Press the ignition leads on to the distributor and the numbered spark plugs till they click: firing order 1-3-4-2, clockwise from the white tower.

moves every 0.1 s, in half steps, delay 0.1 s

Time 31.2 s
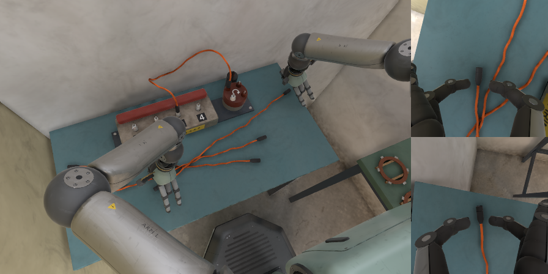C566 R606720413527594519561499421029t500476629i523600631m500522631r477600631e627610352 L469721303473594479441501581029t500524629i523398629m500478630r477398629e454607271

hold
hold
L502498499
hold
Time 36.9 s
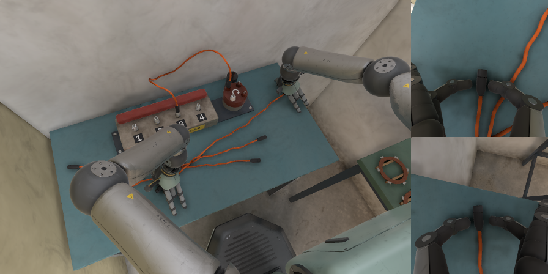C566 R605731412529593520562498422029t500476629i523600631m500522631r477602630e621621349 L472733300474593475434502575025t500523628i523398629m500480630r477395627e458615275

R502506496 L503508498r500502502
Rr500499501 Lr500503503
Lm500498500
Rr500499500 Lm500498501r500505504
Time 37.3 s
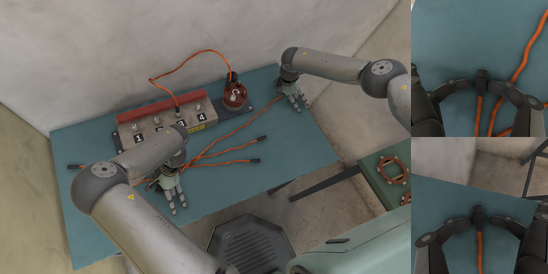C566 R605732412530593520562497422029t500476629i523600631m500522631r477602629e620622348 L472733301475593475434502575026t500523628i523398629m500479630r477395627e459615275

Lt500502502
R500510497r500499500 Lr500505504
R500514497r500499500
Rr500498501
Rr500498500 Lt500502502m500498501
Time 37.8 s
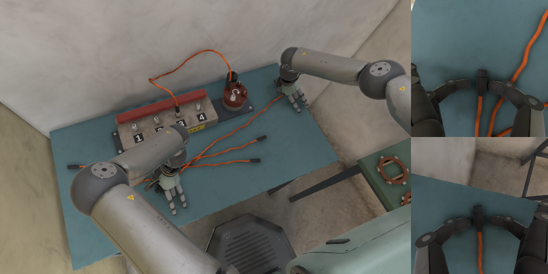C566 R605732412530593519562496422028t500476628i523600631m500522631r477602629e619623348 L472733300475593475434502575027t500523628i523398629m500478630r477395626e459615275

Rr500498500 Lt500502503
Rr500498500 Lr500505505
Rt500501501i500502498m500498500r500501498 Lt500500502m500501501
Rt500504501m500495500r500501499 Lt500496501m500504500r500503503
Rm500495500 Lm500505500
Rm500495500 Lm500505500
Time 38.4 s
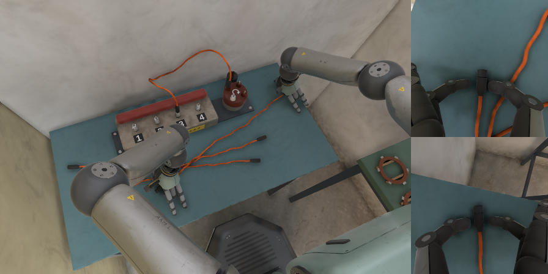C566 R605732412530593519562496422026t500477628i523600632m500521631r477603629e619623348 L472733301475593475434502575027t500523628i523398629m500479630r477395627e459615275

R504512495t500503501m500495500r500499501 Lt500497501m500505501r500503503
Rm500495500 Lm500505501
Rt500503501m500495500 Lm500505500
Rt500503501m500495500 Lt500497500m500505500
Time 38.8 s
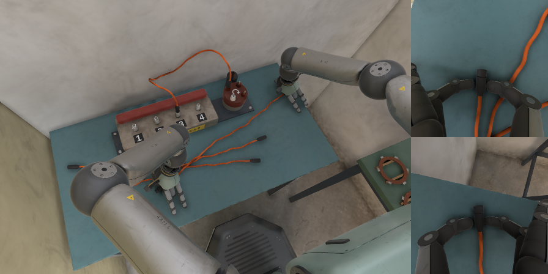C566 R604732412529593520563497422017t500480628i523599632m500515631r477604628e619623348 L472733301474593475434502575018t500520628i523398629m500485630r477394626e459615275

Rt500503501m500495500 Lt500497501m500505500
Rt500501500m500496498 Lt500501501m500501500
Rt500506496i500500499m500488492r500496504 Lt500496499i500503502m500508496r500505504
Rt500511493i500497502m500480486r500493506 Lt500491495i500506505m500516490r500506505
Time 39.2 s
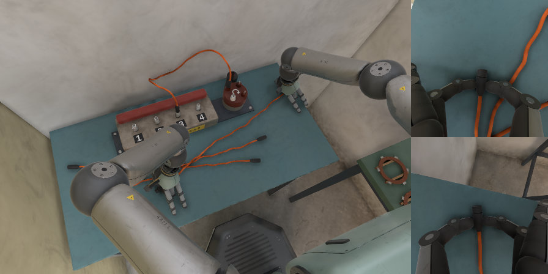C566 R605732412529593520563497422012t500482629i523599632m500512631r477604628e619623348 L472733301475593475434502575013t500519628i523398629m500488630r477394626e459615275

Rt500513493i500495504m500479486r500491508 Lt500487493i500506505m500521485
R504510495504500502500t500514493i500495504r500492507 Li500506505m500519487
Ri500497502m500479487r500493506 Lt500486494i500506505m500520487r500507506
R502510496i500498502r500491507 Li500507505
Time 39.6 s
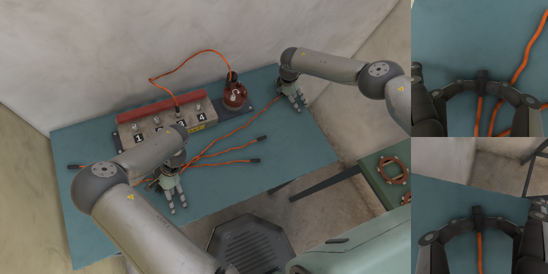C566 R605732412530594519563496422009t500483627i523592638m500510629r477603628e619623348 L472733301475593475434503575009t500518627i523404634m500490629r477395626e459615275

Ri500498501m500479486r500490508 Li500507504r500507506
R502508499i500498501r500490509 L502502499i500507504r500507506
R500492497505500506500r500489509 L503482498506498501500i500507504m500521486
R499470498504502512500 L506456501512494499500i500507504r500507506e478464481
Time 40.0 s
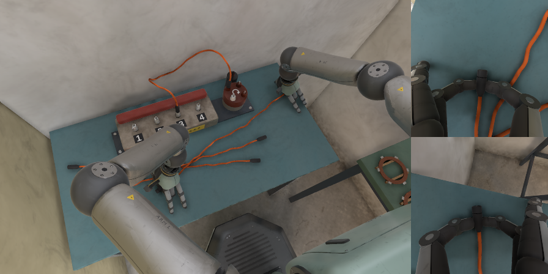C566 R605732411530594518562495422009t500484628i523587641m500510630r477601631e618623348 L472733300475593474434503575009t500517627i523412640m500490629r477396627e459615275

R498438497503508518500 L508424507519490498500t500488494i500507504m500519488r500506505e467444467
R496414491499510521500t500512494m500480487r500494504 L513400510522486496500t500492496i500506503m500514492r500506505e460444448
R492404486495512524500t500510495m500483490 L515392516525482493500t500495498i500505502m500510495r500506505e462446444
R488406484494512522500t500511494m500481488 L513396520525480493500i500503501r500507504
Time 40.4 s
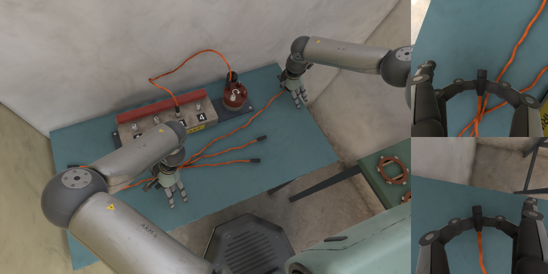C566 R604720411521596517559501419009t500484628i523584643m500510630r477591639e632612352 L473718303479597484429496570009t500517628i523420644m500490630r477404634e451605267

R487412483494512522500t500513493m500479486r500497502 L514398525524480492500t500493497m500513493r500507504e481442459
R485408487493514523500m500478485r500496502 L515396529524480492500i500501500m500511494r500507504e488432464
R486412485493514523500 L518398527524480492500t500494497m500510494r500506504e491442462
R487412483493514523500t500512493m500480487 L517398525524480492500r500505503e492452460
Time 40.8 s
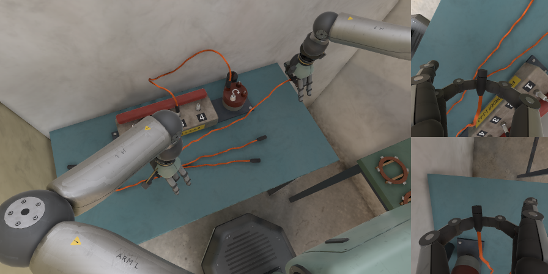C566 R600703408507599513551507415009t500483628i523584643m500510630r477588641e646601352 L476698308485599499420489559010t500517628i523423645m500490630r477411639e446591256

R485410481493514523500m500480486r500497501e536458490 L517398525525480493500t500493497i500499500m500511494r500506503e495450464
R484408482494514522500t500511494m500481488r500496502e530450490 L516400528525480493500t500494497m500510494r500506503e500450470
R483412485493514523500t500508496i500504498m500486492r500495502 L516408541524482492500e501464479
R482414486493514523500t500505498m500490495r500495502 L514416557527484492500r500504502e504478492
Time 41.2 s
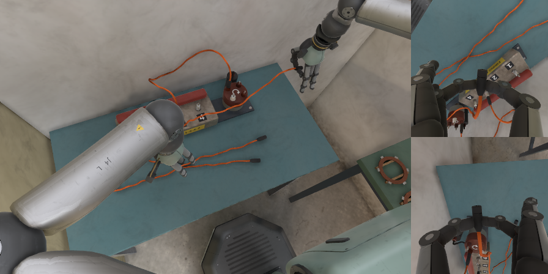C566 R596680404489599508539511409009t500483628i523584643m500510630r477582643e656592350 L480673315490598517410483541010t500517628i523422645m500489630r477419643e444580247

R470420493492512526500 L511434577525486493500e509482511
R456428501492510529500t500506497m500490494 L508452590524488495500
R444440510492510529500i500501499 L509464597524490495500
R434450515493508530500 L508468600525490493500
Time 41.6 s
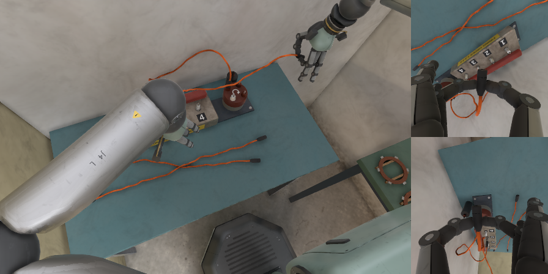C566 R589663403470595504527513405010t500483629i523587641m500510631r477578645e662588347 L482658332492594534406482528010t500517628i523422645m500489630r477422645e446576248

R429458516493506530500 L507470598526490495500t500493497m500511494
R429460519494506532500i500497501 L507470595525492496500t500491496m500514492
R428462518493506533500 L509466597525492496500t500490495m500516490
R431470515493506533500t500507496i500496502m500489493 L510470596524492495500t500489494m500518489
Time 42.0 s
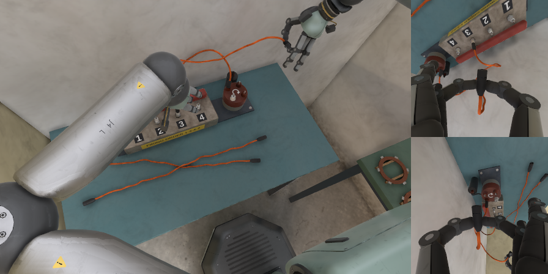C566 R573653407450586502519513403010t500483629i523587641m500510631r477578645e658589349 L484652355493586550403482517010t500517628i523422645m500490630r477422645e449576257

R433492508493506530500t500509495i500495503m500486492 L517486595528492494500t500488493m500520487
R434512503493504530500t500510494i500494503m500484490 L528508589532490493500t500486492m500521485
R435536494492502532500t500512493i500496502m500482488 L539542568534492492500
R440554488492502532500t500513493m500481487 L548568546536494490500e501568524
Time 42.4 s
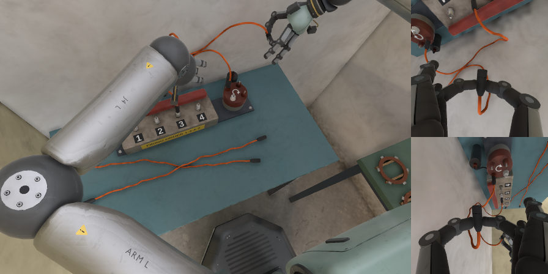C566 R557650410431572499513511401010t500483628i523581644m500510630r477578645e654596350 L489649376493575565401485507009t500517628i523422645m500490630r477422645e453581266

R447566480493502533500t500514492i500498500m500479485 L553586527536494490500e501576522
R457574473493502533500 L553594513536494490500e502584519
R474582467490504530500i500499500 L546600495533492490500e501590512
R489584463492506526500 L537602479528490491500e511590511
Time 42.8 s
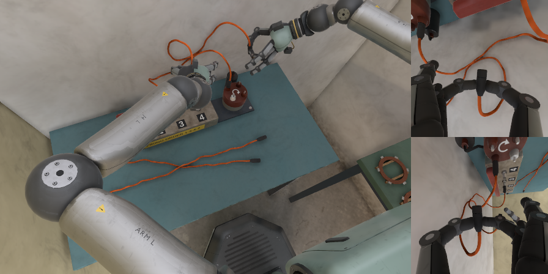C566 R545664407416554496509507401009t500483628i523578645m500510630r477578645e654614349 L499666385494557582400492498009t500517628i523422645m500490630r477422645e454596271

R498588464493506523500t500512493m500481487 L527606472524490492500e519580518
R503584470495506519500t500509495i500499501m500485491r500499501 L517602469520492493500e526574521
R503566480497504512500t500507496i500498501m500488493r500498501 L510578477515494496500e523570510
R503542490498502507500t500506497i500499501m500490495r500499500 L504550489510496497500e518556504
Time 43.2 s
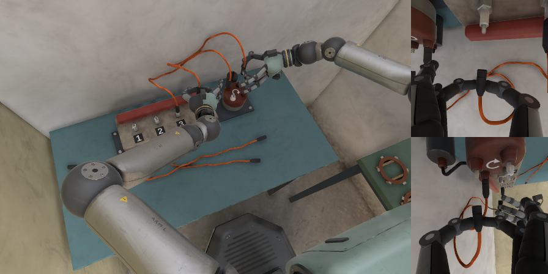C566 R543683400408538497504502400009t500483628i523578645m500510630r477578645e658631344 L506688380491543590400499490009t500517628i523422645m500490630r477422645e457613274

R501520494500502503500 L501524494t500488493m500519487e509536498
Lt500492496i500502501m500514492r500502501e504510502
L500498497t500495497m500510495
Li500501500r500501501
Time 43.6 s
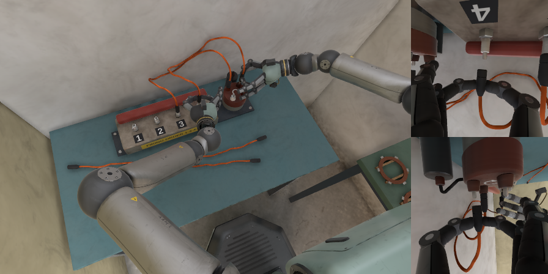C566 R544689399406535498503501400010t500483628i523577646m500511631r477576645e657635342 L506695379489539592401501488009t500517628i523423646m500490630r477422645e459621274

R500498497 Lt500494497
Li500499499r500499500
hold
R499496496
hold
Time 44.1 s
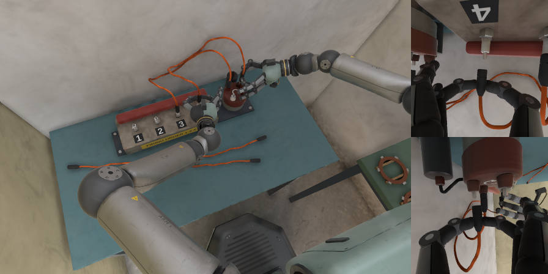C566 R544689399407535498503501400010t500483628i523577646m500511631r477576645e657635342 L506695379490539592401501488010t500518628i523423645m500490630r477423646e459621275

hold
hold
R499500498499500498500t500508495i500501499m500486492r500501500 L499500498t500491495i500499500m500513492
R498502501498500494500t500509495m500486491 L498504497m500514491
R500504503497500492500t500510495m500484491 L498508497t500490495m500515491
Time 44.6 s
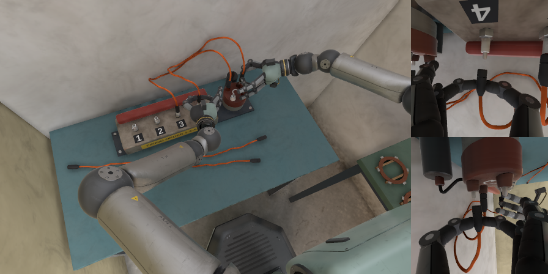C566 R543689399407536498503501400010t500483628i523577646m500510631r477577645e657635342 L506696379490539592401501488010t500517628i523422645m500490630r477423645e459621275

R501506502 L499510498
R500508500 L499510498
R502508499 L499510498
R500508497 L499508498
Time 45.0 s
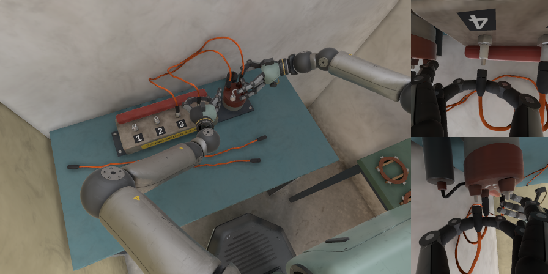C566 R543691400408539497503499400010t500483628i523578645m500510631r477578645e655634343 L505698379490539592401501488010t500517628i523422645m500490630r477423645e460622275

R500508497 L500508497
R500508497 L500510497
R500510497499500498500t500511494m500483490 L499510496
R500510497t500510495m500484491 L499510496
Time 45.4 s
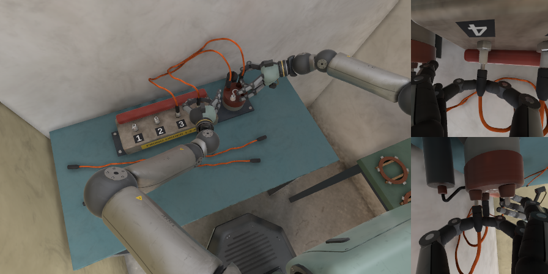C566 R543693400408539497503499400010t500483628i523578645m500510631r477578645e654635343 L505700379490539592401501488010t500517628i523422645m500490630r477423645e461624275

R500514497t500512493m500481488 L499512498t500488494m500518489
R502516496t500514492m500479486 L499514498t500486493m500521487
R503518498t500516490m500476483 L499516496t500484491m500524484e504516499
R503520498t500518489m500474480 L499518496t500483490m500526481e502524493
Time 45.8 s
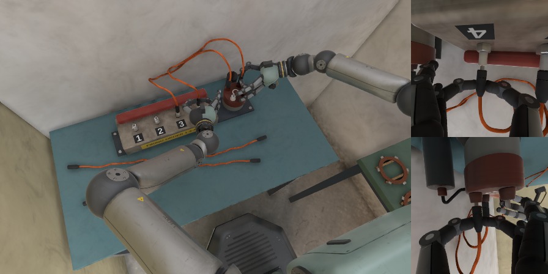C566 R543693400408539497503499400009t500483628i523578645m500510631r477578645e653635343 L505701379490538592401501488009t500516628i523422645m500490630r477423645e461624275

R503524498t500519487m500471477 L498520497t500481488m500529478e503526490
R503526498t500520487m500470476 L498524497m500530477e504524492
R503530498 L498526497e506518498
R505534496498500497500m500470475 L499530496e507512502
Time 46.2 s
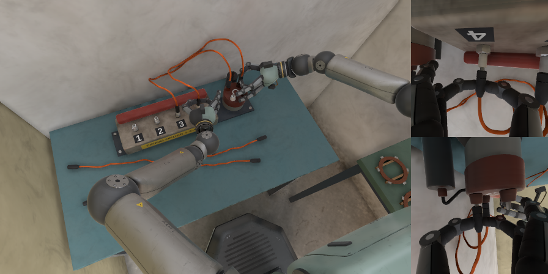C566 R543694400408538497503500400009t500484628i523578645m500510630r477578645e652636343 L505701379490538592401502488008t500516627i523422645m500490630r477423645e461628273

R503530498 L499532496
R505532496 L498534494
R505534496 L498534494
hold
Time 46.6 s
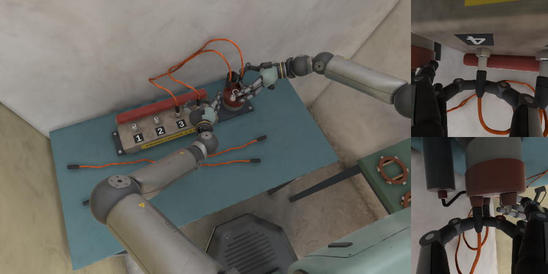C566 R543695400408538497503500400009t500484628i523578645m500511630r477578645e651636343 L505703380490538592401502488008t500516627i523422645m500489630r477423645e462628274

hold
R505524496 L499520496
R503514498 L499510496
R500504497 L500502497
R499494498 L500496497
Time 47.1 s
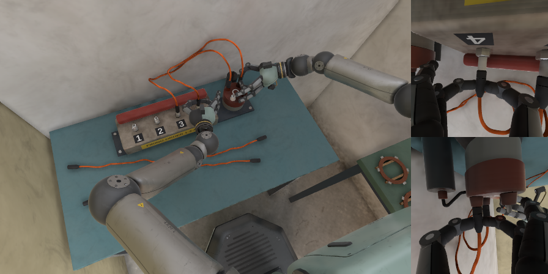C566 R543695400408539497503500400009t500484628i523578645m500511630r477578645e651636343 L505703380490538592401502488008t500516627i523422645m500489630r477423645e461628273

R499492498 L500494497
R499490498 L500492497
R500494497 L500496497
R500496497 L500500497
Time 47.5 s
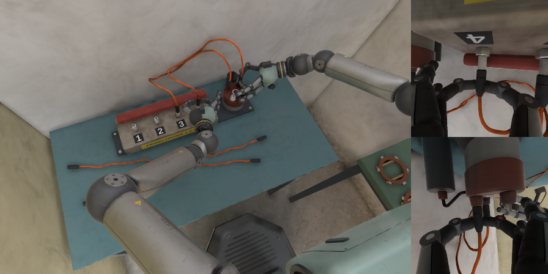C566 R543695400408540497503498400009t500484628i523578645m500511631r477578645e653635343 L505702379490539591401501488008t500516627i523422645m500489630r477423645e461628273

R500498497
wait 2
Rt500517489i500499500m500472478
Rt500519487m500470475
hold
Rt500518489m500471477
Rt500515491i500498501m500475482r500497501
Rt500511494i500496502m500480487r500494502
Rt500509495i500497502m500484490r500496501
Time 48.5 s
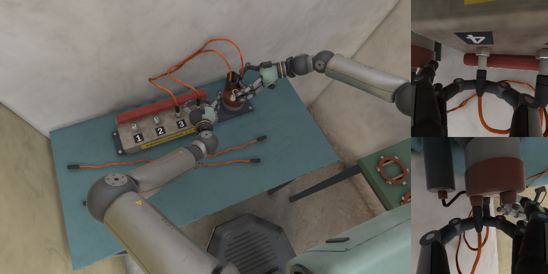C566 R543695400408539497503499400009t500484628i523577645m500511631r477577645e653636343 L505702379490539592401501488008t500516627i523422645m500490630r477423645e461628273

Rt500507497i500500501m500487493r500500501 Lt500486492m500524483
Rt500503499i500501499m500495498r500502499 L499500496t500495498m500510496
Rt500500499i500502499m500499500r500502499 Lt500501500m500501500
Ri500501499m500499500r500501499 Lm500501500
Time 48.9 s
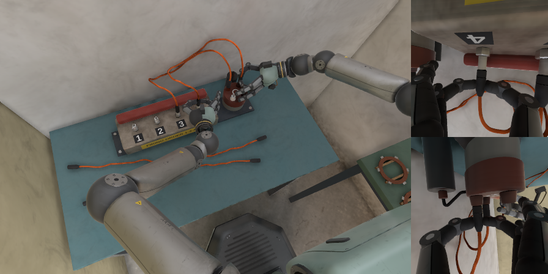C566 R543695400408539497503499400011t500483629i523575646m500512631r477575646e653636343 L505702379490539592401501488010t500517628i523422645m500489631r477423645e461628273

Rt500499499m500500499 Lt500500499m500500499
Lt500500499m500500499
Rt500497500i500504498m500503499r500504499 Lt500502499m500498499
Rt500493500i500511495m500508499r500510495 Lt500507500i500492496m500492499r500492496
Rt500489502i500517491m500512500r500514493 Lt500511502i500485491m500489499r500486492
Rt500494501i500514492m500509500r500514492 Lt500507501i500484491r500481488
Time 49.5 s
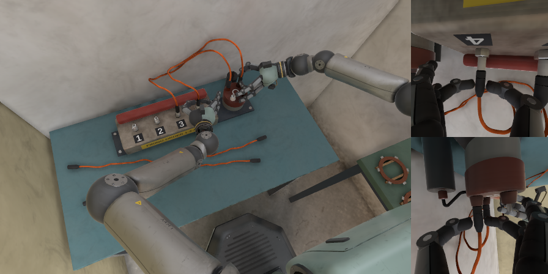C566 R543695400408539497503499400021t500479628i523582643m500517630r477582643e653636343 L505703379489539591401501488020t500521627i523419643m500483630r477419644e461628273

Rt500498500i500513491m500504500r500513491 Lt500502501i500485490m500496500r500485490
Rt500502500i500510492r500512491 Lt500498500i500489492r500489492
Ri500508494m500499500r500509493 Li500493494r500493494
Lr500495496
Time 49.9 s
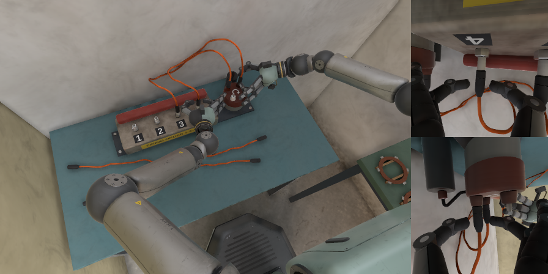C566 R543695400408539497503499400031t500475629i523598633m500523631r477597633e653636343 L505703379490539592401501488030t500525628i523401632m500477630r477401632e461628273

R503498498i500503498r500504497 L500498497i500497498
R503496498i500502498
R505494496 L501496492
R519488498i500501499 L502486473
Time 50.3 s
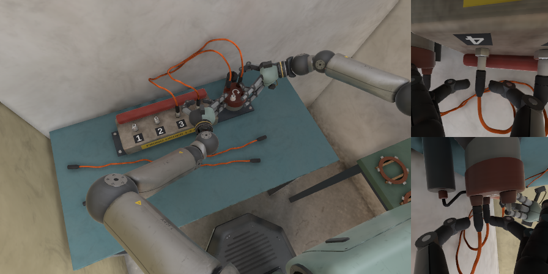C566 R543694400408539497503499400029t500476629i523602630m500522631r477603629e653635343 L505702379490539592401501488029t500524628i523398630m500477630r477397629e461628273

R538478496502500499500 L502476450498502501500
R551468488502498493500 L489470430492506506500i500498498e460462460
R557466479503496485500 L474468419484510509500e446456436
R541474471505494476500 L458476426479514511500e443462415
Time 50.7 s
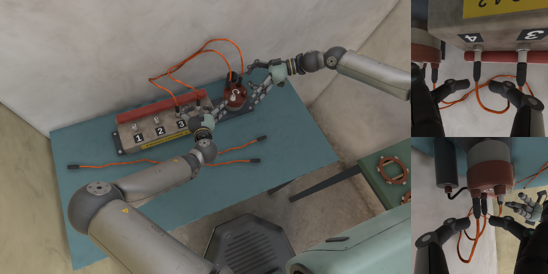C566 R552690399410543497504500400029t500476629i523603629m500522631r477603629e661632342 L504697368491542590400498491029t500524629i523399631m500477630r477397629e455623267

R523486467504494472500 L449488436474518512500e452456421
R512492466504494472500 L443494445473518513500e464448437
R509494466507494472500 L444494450473518513500e473446448
R510494464507494472500 L445494449473518513500e480450455
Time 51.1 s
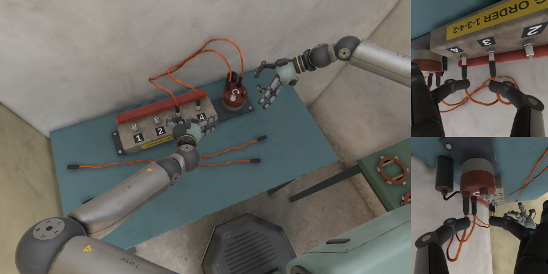C566 R557687392420560495508502400029t500476629i523603629m500522631r477603629e667624343 L492695354497558581401487506029t500524629i523399631m500477630r477397629e444613251

R510490464505494471500 L446494446471518515500
R510490464505494471500 L446492446471518515500
R509492466507494472500 L444494447473518513500
R509494466505494474500 L445494449473518513500
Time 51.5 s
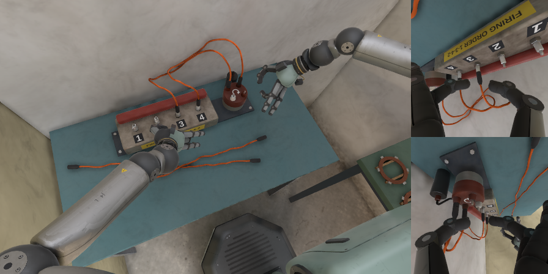C566 R560686385435576495513505401029t500476629i523603629m500522631r477603629e667617345 L480694342501573568405479523029t500524629i523399631m500477630r477397629e440604239

R509494466504494472500 L447494450471518515500
R509496466505496471500 L447496450471518515500e500468490
R510500464505496471500 L444498450474518515500
R509508466507494472500 L439506446474518515500
